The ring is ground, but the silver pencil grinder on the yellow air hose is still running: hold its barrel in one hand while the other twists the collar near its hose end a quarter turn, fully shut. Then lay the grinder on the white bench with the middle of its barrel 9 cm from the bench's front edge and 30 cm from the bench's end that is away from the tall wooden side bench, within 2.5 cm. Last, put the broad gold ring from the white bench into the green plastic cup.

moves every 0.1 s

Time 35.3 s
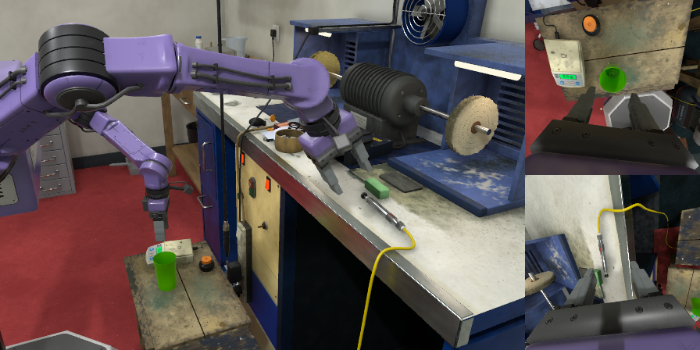C525 R544588437547586520421551466060e443528392 L427681537500600500508500400060e365600588

hold
hold
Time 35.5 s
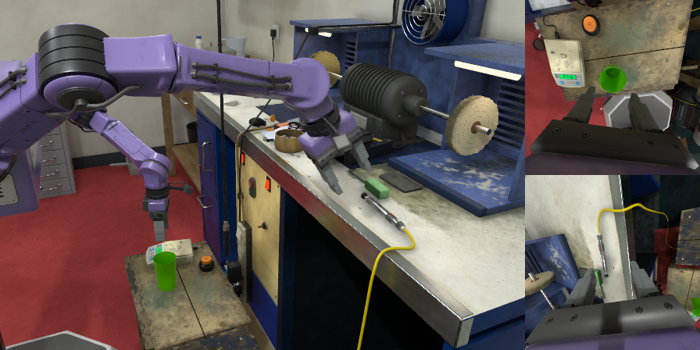C525 R544588437547586520421551466060e443528392 L427681537500600500508500400060e365600587

hold
hold
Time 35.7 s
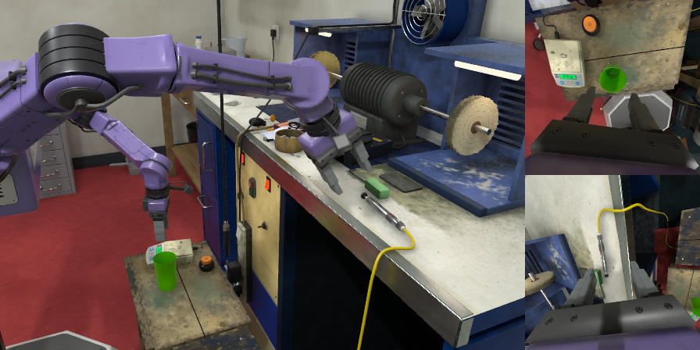C525 R544588437547586520421551466060e443528392 L427681537500600500508500400060e365600587

done
